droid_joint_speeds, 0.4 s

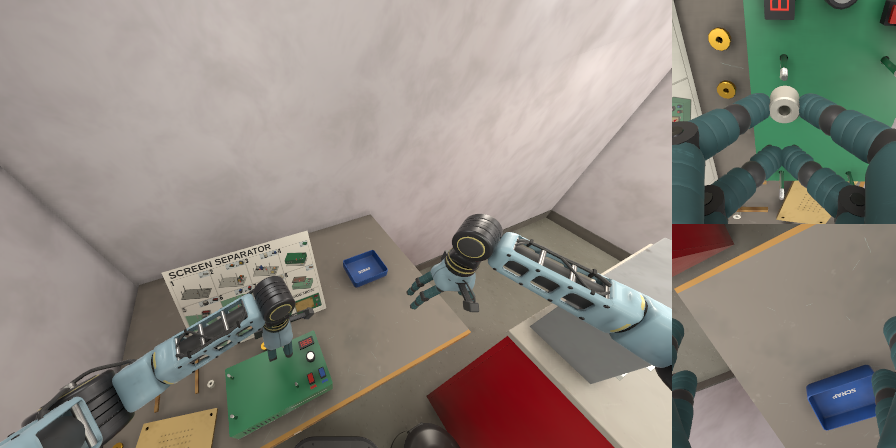R joints 47 61 -56 116 71 -94 -42, 418 -258 267, 0 0 -100, 0 100 0, 112, tips 19 -66 131, 19 66 131, -19 66 131, -19 -66 131. L joints 23 34 -54 113 37 -106 82, 346 152 152, -7 14 -99, -91 -41 0, 13, tips 19 15 130, 19 -14 131, -19 -7 131, -19 5 131. Torso joints 930. Base. Head 0 43. Camera 136 -1 785, 73 0 -68, 0 -100 0

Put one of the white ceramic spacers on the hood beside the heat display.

[0.00, 0.00, 0.00, 0.00, 0.00, 0.00, 0.00, 0.00, 0.000, 0.000, 0.000, 0.000, 0.000, 0.000, 0.000, 0.000, 0.000, 0.000, 0.000, 0.000, -0.01, -0.02, -0.03, -0.07, -0.04, 0.06, -0.02, 1.00, 0.000, 0.000, 0.000, 0.000, 0.000, 0.000, 0.000, 0.000, 0.000, 0.000, 0.000, 0.000, 0.000, 0.000, 0.000, 0.000, 0.00, 0.00]
